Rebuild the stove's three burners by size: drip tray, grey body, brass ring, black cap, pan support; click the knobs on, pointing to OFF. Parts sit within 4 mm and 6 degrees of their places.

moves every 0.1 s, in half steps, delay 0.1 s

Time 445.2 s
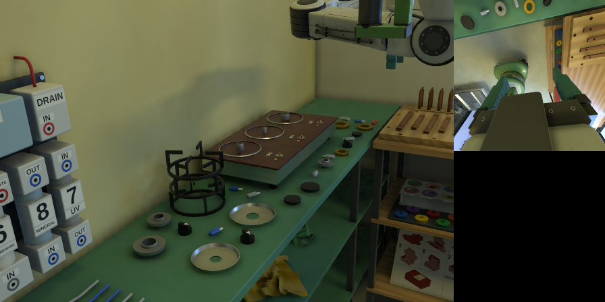C521 R628579615500600500552500586094e554536581

hold
B502499500
B506495500
B511490500
B516486500
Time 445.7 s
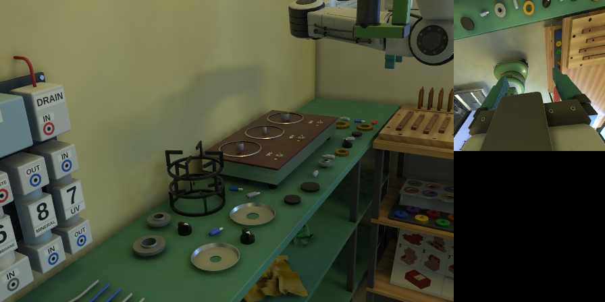C521 R627579617500600500552500586094e554535582

R500500500 B521482500
B526478500
B530474499
B533472499
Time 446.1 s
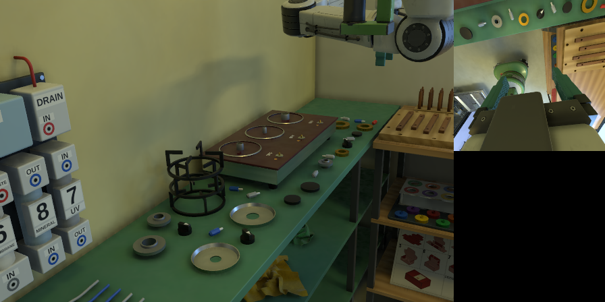C521 R623579630500600500552500585094e550535594

B535470500
B536469500
B537468500
B538468499
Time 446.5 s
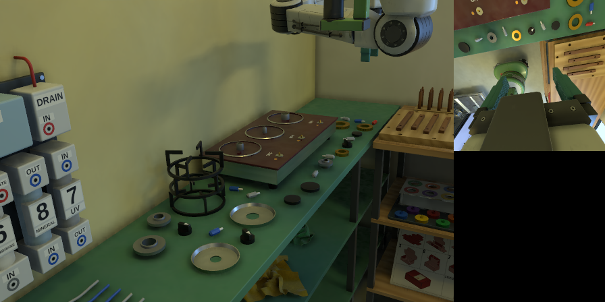C521 R617579647500600500552500585094e544536614

B537469499
B534471500
B531473500
B528476500
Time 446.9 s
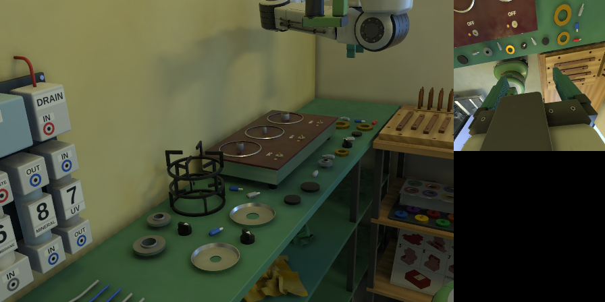C521 R610579670500600500552500585094e537536634

B525479500
B520483500
B515487499
B509492499
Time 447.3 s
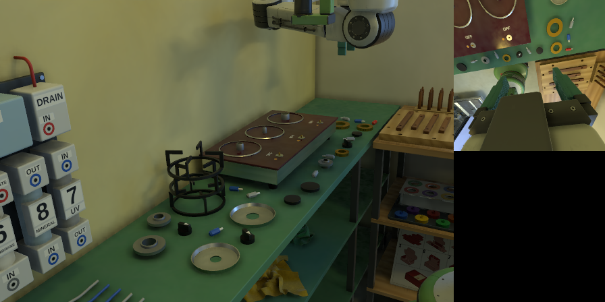C521 R606579683500600500552500585094e533536648

B504497500
hold
hold
hold
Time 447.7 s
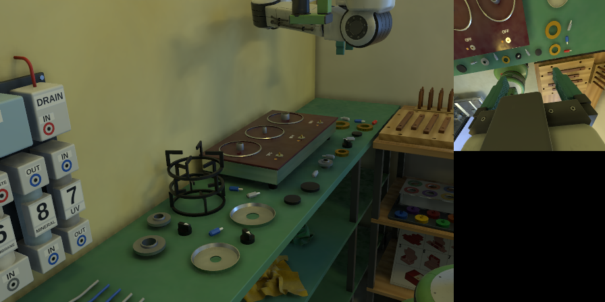C521 R605579685500600500552500585094e532536652

R489504490500500500460e488488487
R476510477500500500460e472476470
R454520454500500500460e452492449
R435530433500502500460e434512426
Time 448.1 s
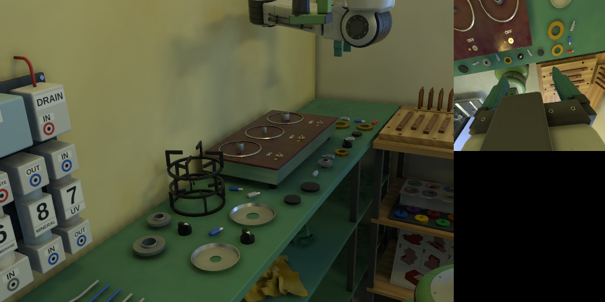C521 R602580681500600500552500585088e529533649

R422536420500502500460
R417540411500502500460
R416542406498504499460
R416542404498504499463e438534366
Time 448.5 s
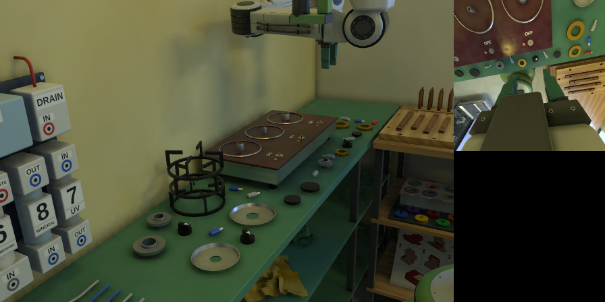C521 R587588666500600501553499585056e514538629

R418540405499504502500
R419540403499506502500
R420542401
R423542400500504500500e499532316
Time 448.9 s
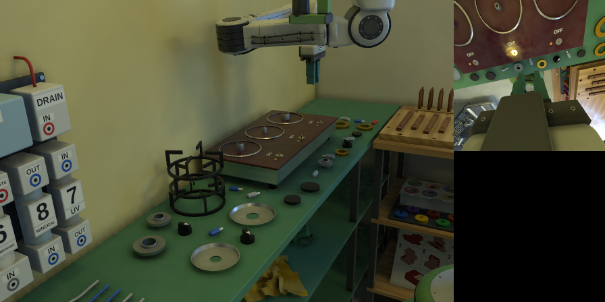C521 R567598643500600500557500582019e502546597

R425540399500506500500e520524306
R426540398498506499500e543526304
R427540396497506501500e567534310
R428540394499506502500e591524315
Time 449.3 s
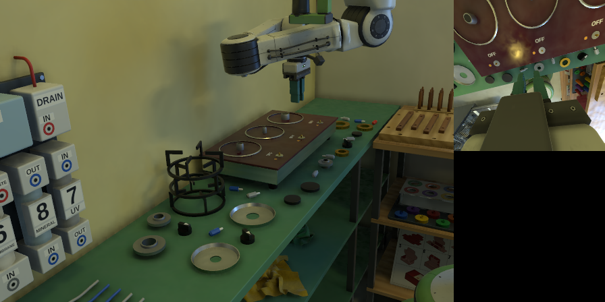C521 R551607621501600500560499580019e506553555

R431540393499506502500e606504330
R432542391499506502500e617492353
R434542391500506500500
R437540390500506500500
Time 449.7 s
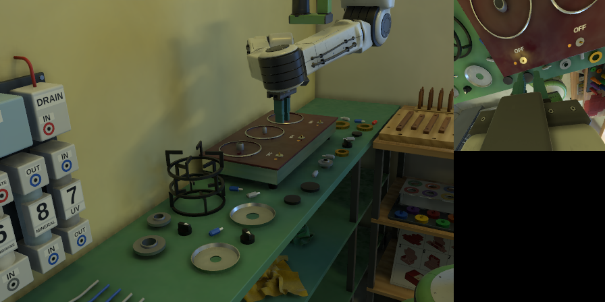C521 R536616598500600500564500577019e528556519

R440540389499506502500
R440540389497506501500
R442540388498506499500e586488454
R443542386500506500500e575490466
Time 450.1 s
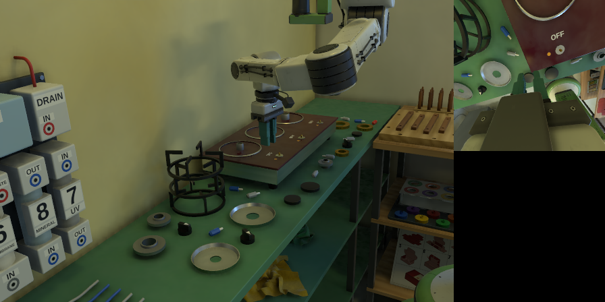C521 R523625574501600500567500574019e553554501

R446542385499506502500e565494474
R449540384499506502500e554502482
R451540383499506502500e541506489
R453542384e533510492
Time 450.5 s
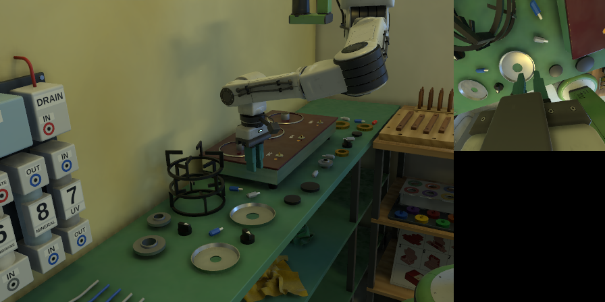C521 R511634549501600500570499571019e567553495

R454542383500504500500e522514496
R456542383500504500500e512518499
R459542383499504502500e505524503
R460542384e497526505
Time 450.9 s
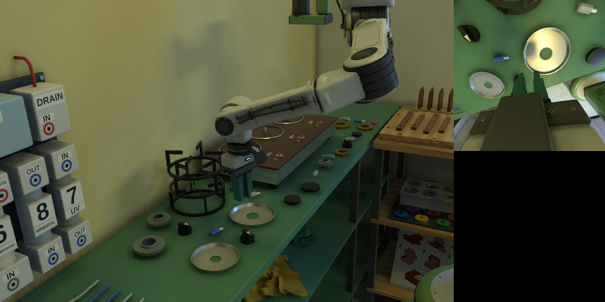C521 R501644523501600500572499569019e572556494

R463542392499502502500e489528508
R469540406e484528510
R478530433
R487518460
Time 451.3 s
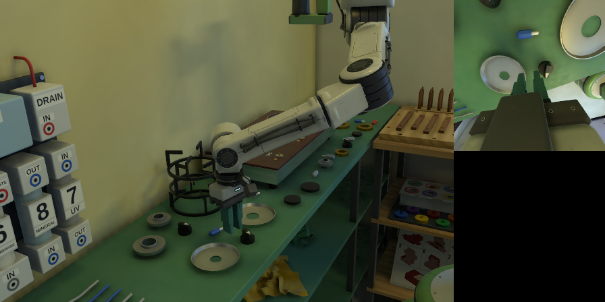C521 R494653501500600500573499569019e571562495

R492508485
hold
hold
hold
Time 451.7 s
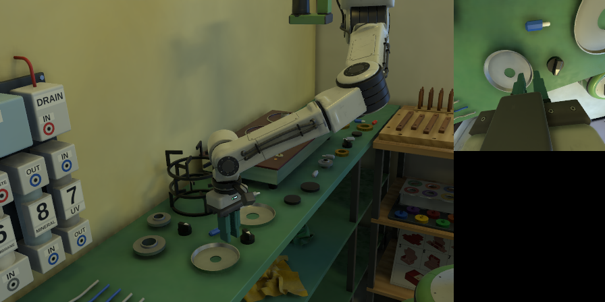C521 R493654497500600500573500569019e569564496

hold
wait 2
R502514501
R504530504
R504536504
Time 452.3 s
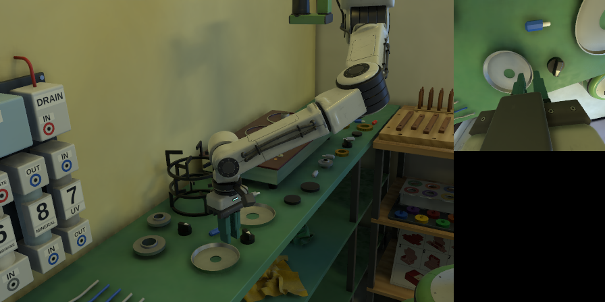C521 R493656498500600500573500569019e569565496

R502534501500500500481
R500522500
R501510503
hold
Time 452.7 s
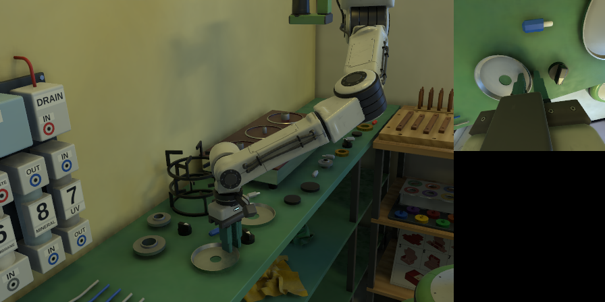C521 R493662498500600500573500569019e569569498

R500500500
hold
hold
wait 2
R500484500
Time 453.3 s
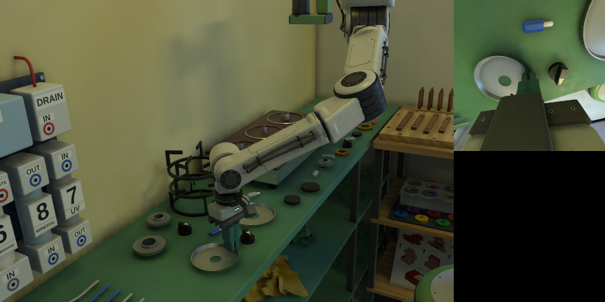C521 R493663498500600500573500569004e569570498

R503468504
R513448522e514462485
R527436548
R541430570500498500500
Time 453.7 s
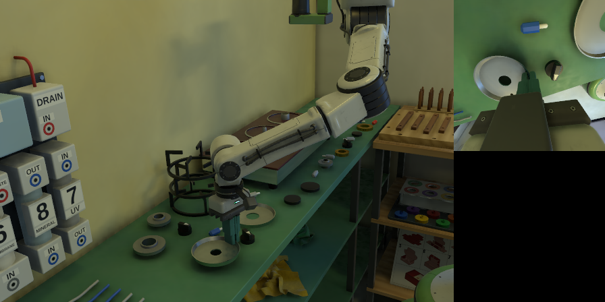C521 R495656500500600500573500569004e571565496

R549434590501496498500
R550436600501494498500e524454488
R549436603501494498500e511456492
R544438608501494498500e500464496
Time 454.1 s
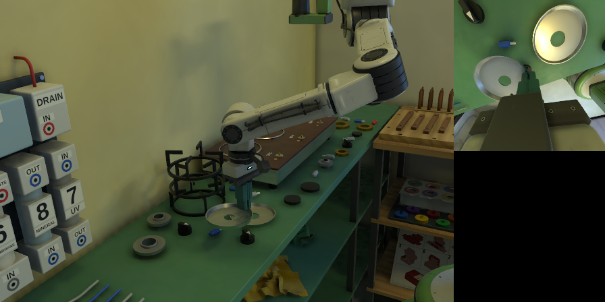C521 R504642518500600500571501570004e578555492

R539438609500492500500e487470500
R534438609500492500500e474472503
R531440612503492499500e461476507
R524442616503492499500
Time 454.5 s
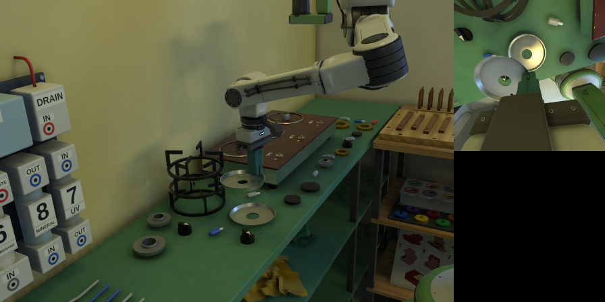C521 R513629541500600499567501574004e576548492

R522446616500490500500
R518458619500490500500
R512474623501490498500e392504544
R506494626501490498500e380518560
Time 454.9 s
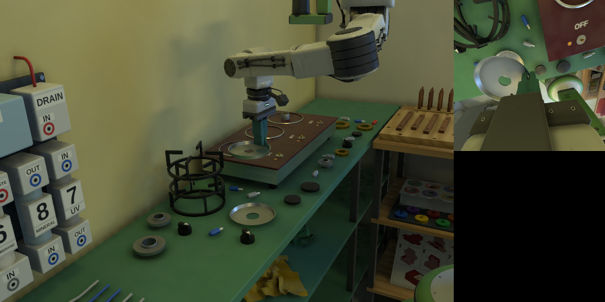C521 R517619563500600500562501578004e560545496

R500512628500492500500e382558575
R494522627502492501500e390574588
R488524626502492501500
R484528624500494500500
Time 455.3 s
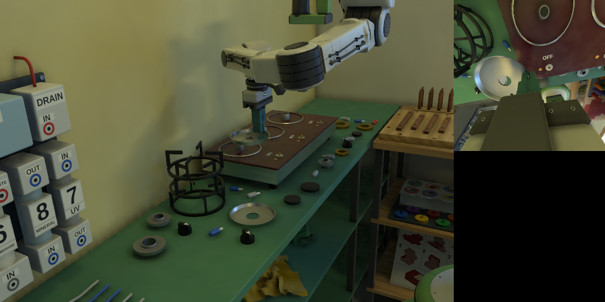C521 R518619593500600500556500583004e535555513

R481530622500494500500
R478532610
R479532595
R482526567
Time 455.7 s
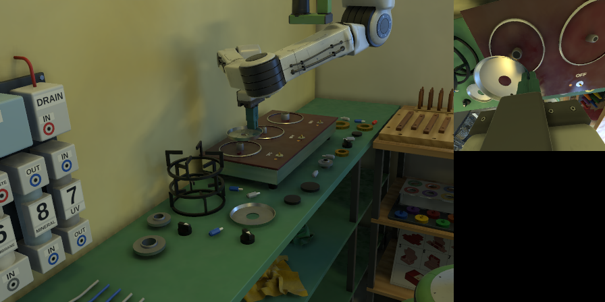C521 R514626619501600500553500585004e516564537

R487518538e483506538
R495508515
hold
R500498500
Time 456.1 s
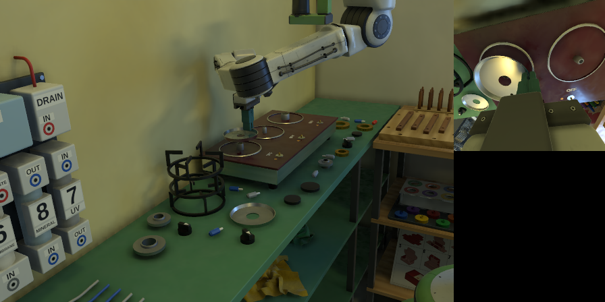C521 R512630629501600500553500585004e512566547

hold
hold
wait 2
R497512496499498502500
R495526493
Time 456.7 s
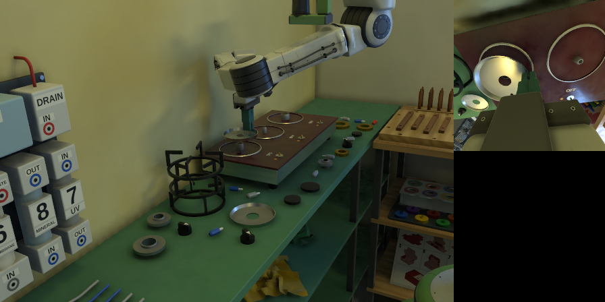C521 R511630629500600500553500585004e512566547

R496538494
R497542496
R498538499
R500528500
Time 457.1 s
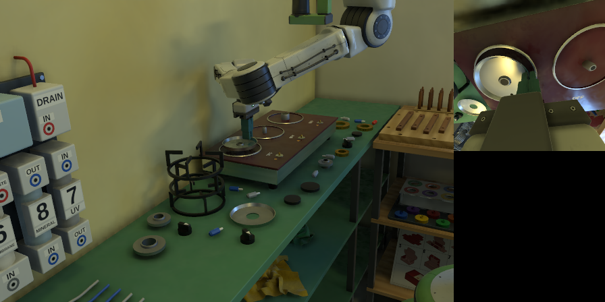C521 R510639628500600500552500585004e514570546

R501514498
hold
R502500501
hold
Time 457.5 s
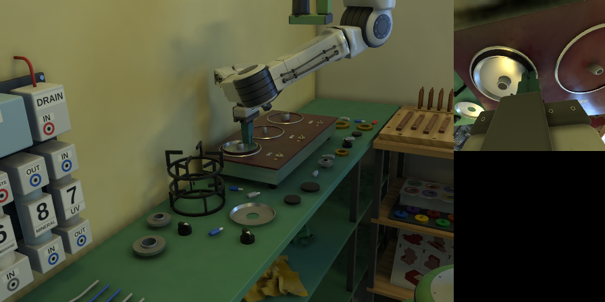C521 R511641628500600500552500585004e514572546

R500500500500500500511
R500500500
hold
hold
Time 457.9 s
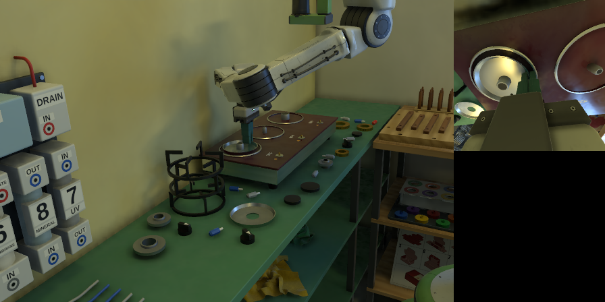C521 R511641628500600500552500585009e514572546

hold
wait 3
R500486500
R501472498
R501460485e499472484
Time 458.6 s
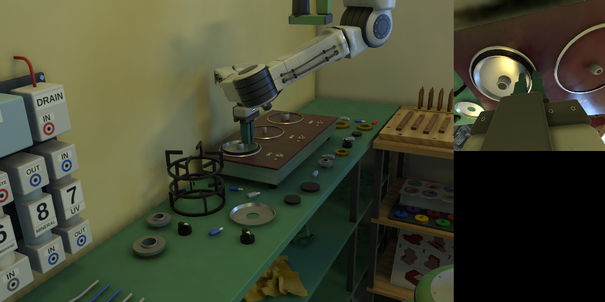C521 R511641628500600500552500585015e514572546

R502458465500500500504e506466465
R507474434
R509494406
R510506388
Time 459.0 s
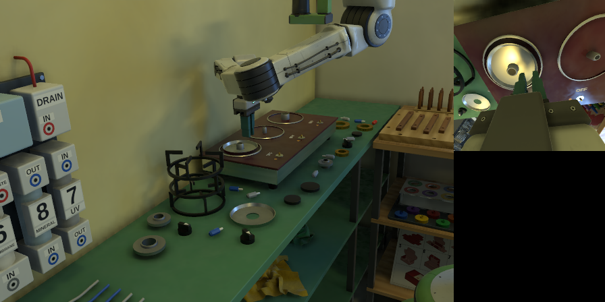C521 R511633620500600500552500585015e516566538

R511512380
R510514378e588478401
R511516380e593474410
R510522382e596478421
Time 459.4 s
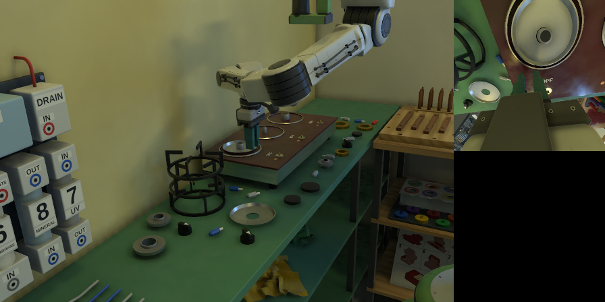C521 R513635595500600500552500585019e533564516

R510532382
R510542386
R511552394
R509556408
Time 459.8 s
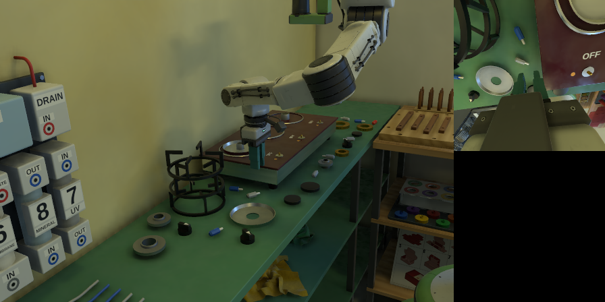C521 R516642570500600500552500585019e555560501

R507554425
R504542448
R503526468
R501512485
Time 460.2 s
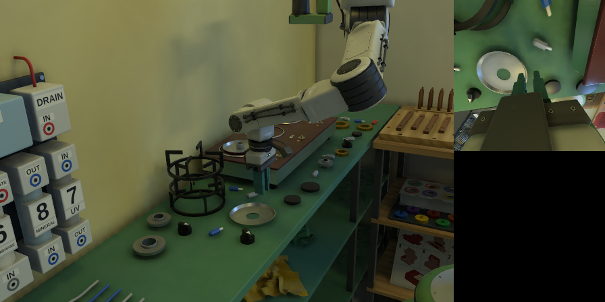C521 R517653554500600500552500585019e568563496

hold
hold
hold
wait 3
R498514499
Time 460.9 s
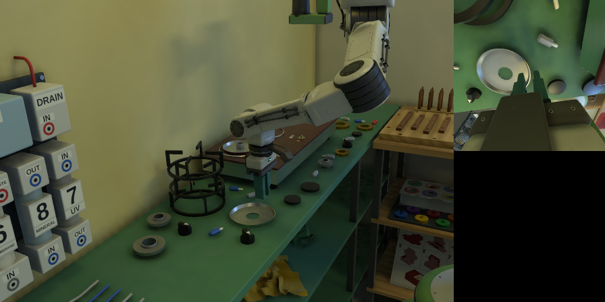C521 R517655552500600500552500585019e569563496

R497528496
R498534499
R500530500500502500481
R501520498
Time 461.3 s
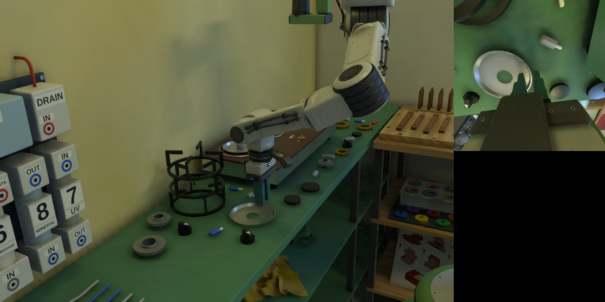C521 R517660551500600500552500585019e568566497

R500508500e495500502
R500502500
hold
hold
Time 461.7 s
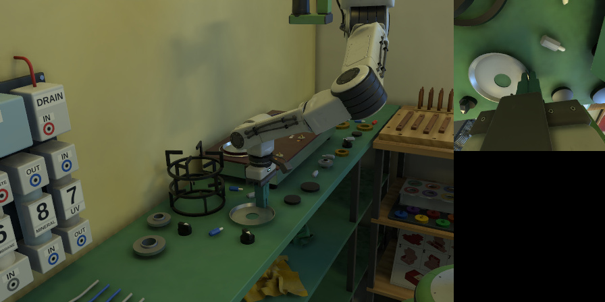C521 R517663551500600500553500585005e568567497

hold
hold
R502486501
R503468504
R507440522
